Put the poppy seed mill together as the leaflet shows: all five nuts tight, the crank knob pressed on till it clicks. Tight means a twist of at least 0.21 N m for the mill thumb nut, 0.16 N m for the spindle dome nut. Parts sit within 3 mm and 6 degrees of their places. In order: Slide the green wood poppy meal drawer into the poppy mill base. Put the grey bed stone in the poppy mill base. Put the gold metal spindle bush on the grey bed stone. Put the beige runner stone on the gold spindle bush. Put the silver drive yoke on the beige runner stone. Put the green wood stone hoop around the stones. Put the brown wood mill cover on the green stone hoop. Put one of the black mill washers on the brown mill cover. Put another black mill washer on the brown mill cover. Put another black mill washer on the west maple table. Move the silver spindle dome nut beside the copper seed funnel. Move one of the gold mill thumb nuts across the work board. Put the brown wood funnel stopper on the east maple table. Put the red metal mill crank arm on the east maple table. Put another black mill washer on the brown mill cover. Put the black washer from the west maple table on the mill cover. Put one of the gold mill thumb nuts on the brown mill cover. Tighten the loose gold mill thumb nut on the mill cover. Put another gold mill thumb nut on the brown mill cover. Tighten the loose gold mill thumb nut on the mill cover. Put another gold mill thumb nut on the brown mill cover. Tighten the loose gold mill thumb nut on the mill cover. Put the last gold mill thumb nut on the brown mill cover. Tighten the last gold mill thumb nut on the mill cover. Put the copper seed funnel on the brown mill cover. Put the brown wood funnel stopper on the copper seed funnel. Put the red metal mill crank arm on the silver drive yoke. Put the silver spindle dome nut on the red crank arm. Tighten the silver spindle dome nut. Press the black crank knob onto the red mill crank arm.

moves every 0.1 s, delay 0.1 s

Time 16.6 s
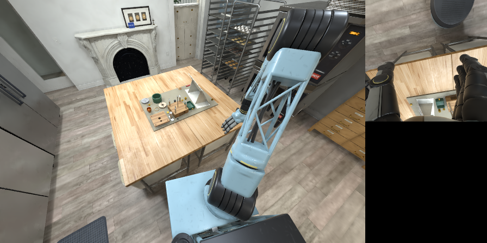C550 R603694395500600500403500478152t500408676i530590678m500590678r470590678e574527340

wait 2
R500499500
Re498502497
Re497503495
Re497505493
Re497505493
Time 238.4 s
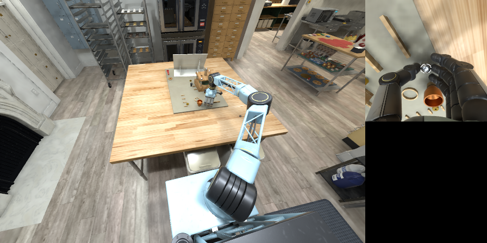C550 R565709485500600500470500405023t500475676i530519678m500521678r470518678e607618379

Rr500498500
Rm500493498
Rt500504499
Rm500494498
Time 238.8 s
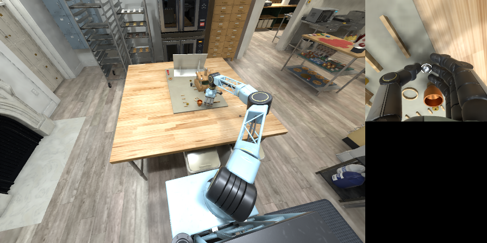C550 R565709485500600500470500405022t500477676i530517677m500522679r470516677e607618379

Rt500503499r500501500
R500500500t500502499i500501500m500495498
R500505499r500502500
R499509498t500502500i500501501
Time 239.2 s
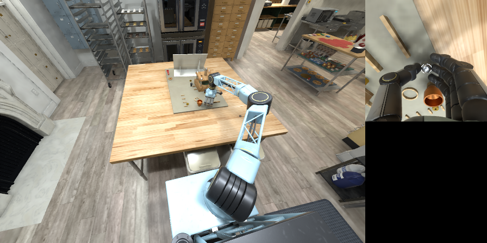C550 R565709485500600500470500405022t500476676i530517677m500522678r470517677e607618379

R499509499t500504499m500494498r500499500
R500506499t500506498i500498500m500493498
R500503499
Rt500505499i500499500m500494499
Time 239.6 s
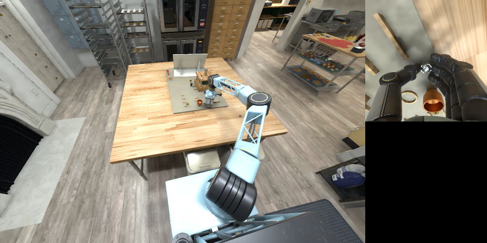C550 R565713484500600500470500405022t500477676i530517678m500522678r470516677e607620379

R500500500t500504499
Rt500503499i500501500m500494498r500501500
Rt500501499i500501500m500495498r500502500
Rt500501500
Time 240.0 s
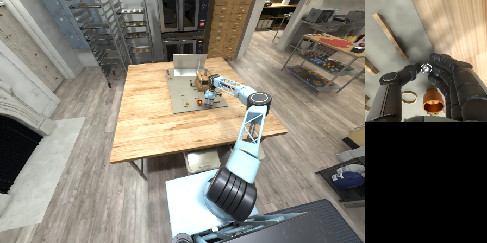C550 R565713484500600500470500405022t500477676i530517677m500522679r470516677e607620379

R500501500i500501500m500496499
Rt500504499m500494498r500499500
Rt500505499i500499500
hold
Rt500504499
Rt500503499m500496499
Rt500501500i500501500m500499500
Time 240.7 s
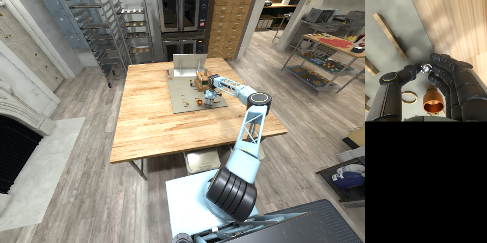C550 R565713484500600500470500405022t500476676i530517678m500522678r470517677e607620379

Rt500499500m500501500r500501500
hold
Rt500498500i500502500m500501500r500502500
Rt500498500i500502500r500502500
Rt500496500i500504500m500503500r500504500
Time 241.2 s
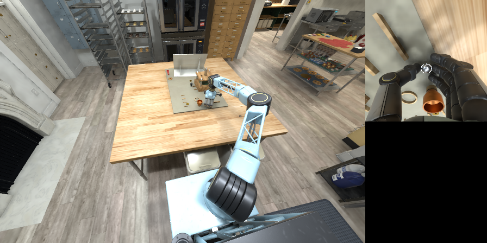C550 R565713484500600500470500405024t500476676i530518678m500523679r470518677e607620379

Rt500491500i500509500m500507499r500509500
Rt500488500i500510500m500511499r500511500
Rt500488501m500508500r500509501
Rt500490500i500504500m500502500
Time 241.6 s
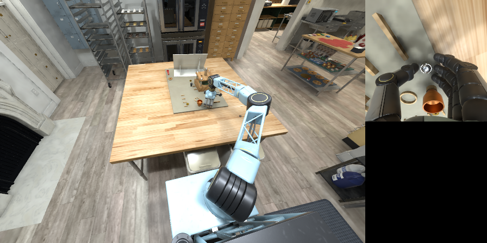C550 R565713484500600500470500405039t500468675i530527678m500531678r470527677e607620379

hold
Rt500495500
hold
Rt500503500
hold
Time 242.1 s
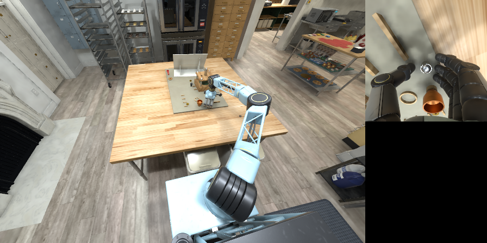C550 R565713484500600500470500405046t500462675i530530678m500531678r470530678e607620379

Rt500504500
R500499500t500504500
R500490500t500500501
R499478500t500504500i500498500m500497500r500497500e501491499
R499463500500501500500t500508498i500496499m500495499r500495499e502484497
R498455500500504500500t500503500i500501500m500500501r500501500e501477496
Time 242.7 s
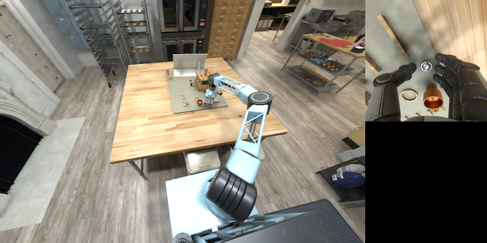C550 R565709484500600500470500405043t500465676i530530678m500531678r470530678e607618379

R493458501500515500500m500502500e496475499
R488469501499527500500t500498501i500503501e492480501
R484484501499535500500m500501500e490486503
R484495502499538500500e489493505
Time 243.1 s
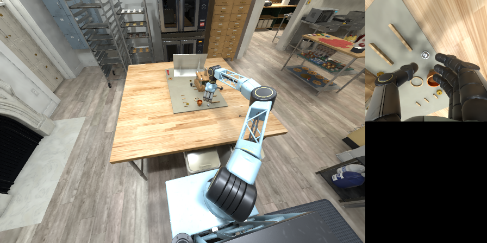C550 R562692485500600500450500413039t500468676i530530678m500530678r470530678e606609378

R483501501499538500500e489496505
R483501502500538500500e490496505
R483501501500538500500e489495506
R483501501500538500500e489494505
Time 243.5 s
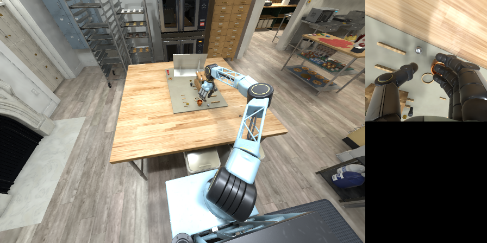C550 R555691485500600500412500453040t500468676i530531678m500531678r470531678e602606380

R483501501500538500500e489495505
R483501501500538500500e488495506
R484500501499538500500e488496505
R483500502500538500500e488495505
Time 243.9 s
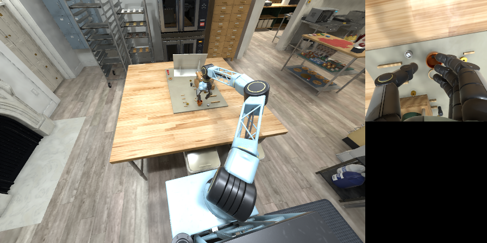C550 R548692486500600500400500508040t500468676i530531678m500531678r470531678e597603382

R483501501500539500500e488495505
R483501501500539500500e487494505
R483501501500538500500e487494504
R483501501500538500500e487495505
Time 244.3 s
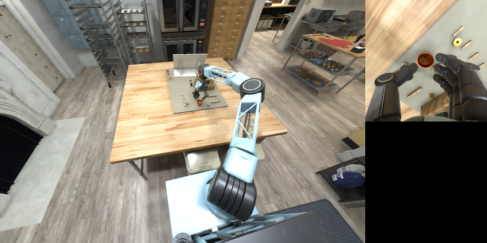C550 R541692486500600500421500561040t500468676i530531678m500531678r470531678e591601384

R484500502500538500500e487495504
R484500502500538500500e486494504
R483501501500538500500e486495504
R483501501500538500500e486495504
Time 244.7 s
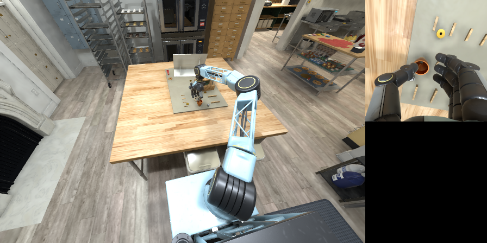C550 R534693487500600500466500594040t500468676i530531678m500531678r470531678e585599386

R483501501500538500500e485494504
R483500501500538500500e485494504
R482500501500538500500e485495503
R484501501500538500500e485495503
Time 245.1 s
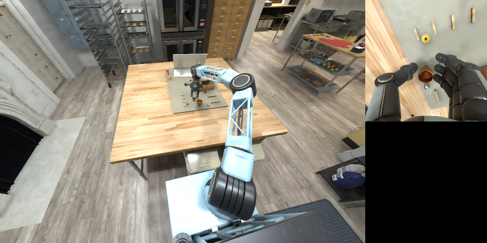C550 R526693487500600500521500598040t500468676i530531678m500531678r470531678e579597388

R483501501500538500500e484495503
R483501501500538500500e484495503
R482501501500538500500e483495503
R484502501500538500500e484496503
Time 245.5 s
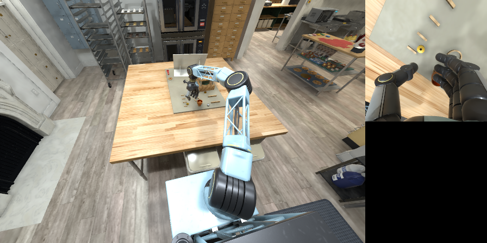C550 R519694488500600500570500571040t500468676i530531678m500531678r470531678e572595389

R484506501500536500500e484498503
R486511502500533500500e485503504
R490517501500522500500
R496519500500510500500
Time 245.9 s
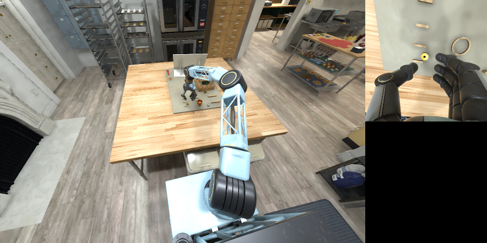C550 R513697488500600500597500525040t500468676i530531678m500531678r470531678e565594391

R499512500500503500500
R499504500
hold
hold
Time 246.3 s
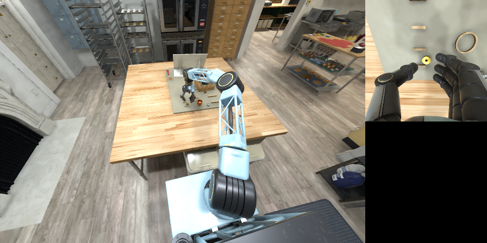C550 R511702488500600500599500516040t500468676i530531678m500531678r470531678e563597392

hold
hold
hold
R501509500
R502519501
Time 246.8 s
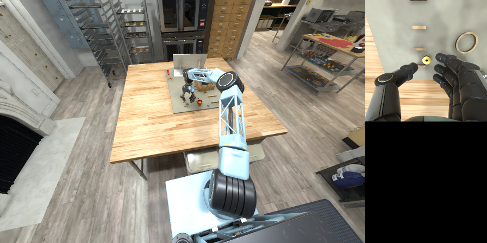C550 R511702489500600500599500516040t500468676i530531678m500531678r470531678e563597392

R501525501
R501523501e501514502
R501517500e501511502
R501511499e501506501
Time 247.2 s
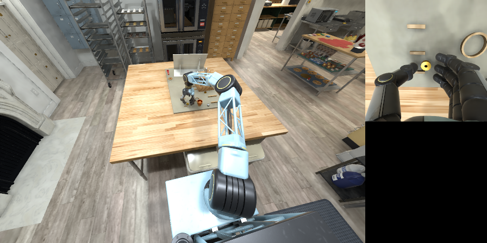C550 R512712489500600499599500516040t500468676i530531678m500531678r470531678e563602393

R500505500e501503500
hold
hold
R500502499500500500500
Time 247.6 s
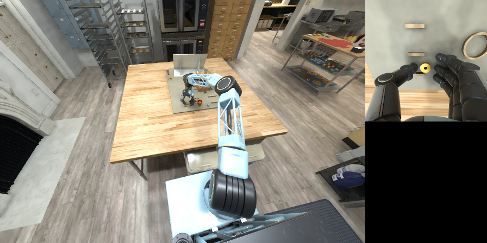C550 R512713489500600500599500516040t500468676i530531678m500531678r470531678e563604393

hold
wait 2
Rt500503500i500497500m500497500r500497500
Rt500507500i500493500m500493500r500493500
Rt500510500i500490500m500490500r500490500
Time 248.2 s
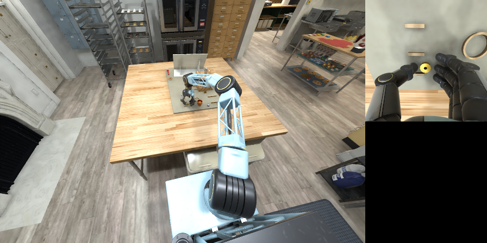C550 R512713489500600500599500516038t500469676i530530678m500530678r470530678e563603393

Rt500505500i500495500m500495500r500495500
R499502500t500499500i500495500m500495500r500494500
Rt500503499i500499499m500499499r500498499
Rt500507498i500497499m500497499r500496499
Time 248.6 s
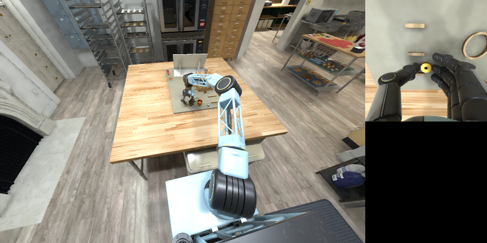C550 R512713489500600500599500516026t500473676i530522678m500522678r470524678e563603393

Rt500512496i500496498m500495498r500494498
Ri500496499
Rt500509497i500496499m500493498r500496499
hold
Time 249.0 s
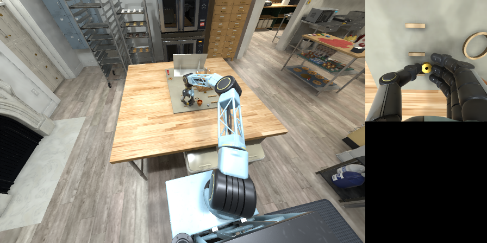C550 R512713489500600500599500516022t500478675i530518676m500523677r470519677e563604393

R502501500m500492498
Rm500491498
R501498500
R501491500
R501481500
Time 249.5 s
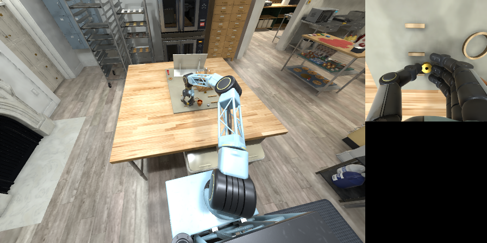C550 R512713489500600500599500516022t500478674i530517676m500523678r470518676e563603393

R502469500
R507460500e508480494
R517454500500501500500
R530458501t500507498i500499500m500489497r500499500
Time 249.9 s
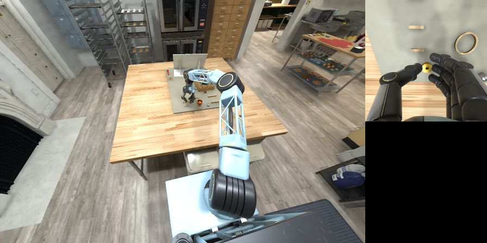C550 R514702489500600500599500516022t500479674i530517676m500524678r470518676e565596391

R543469502500501500500
R552485502499502500500e529494490
R557497502
R558505502499502501500
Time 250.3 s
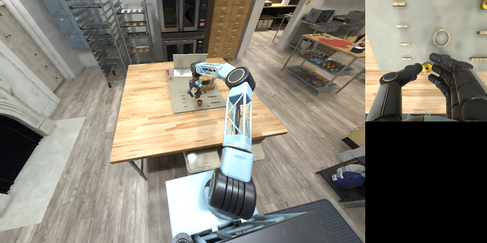C550 R530688489500600501599500514022t500479675i530516676m500524678r470517676e575589387

R556508502500502500500e528506492
R556510502500502500500e527509493
R557511502500502500500e525510493
R557510502500502500500t500506498m500488496e523510493
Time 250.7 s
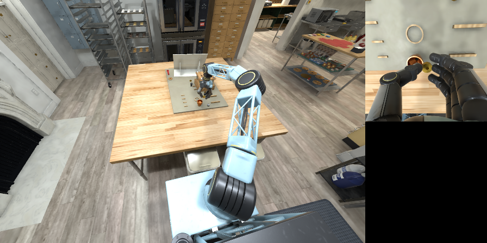C550 R554691490500600500599500511022t500479675i530516676m500524678r470517676e586591384

R557510501500502499500t500505499e522513494
R556510502500502499500
R555511502
R553511501500502500500m500489497
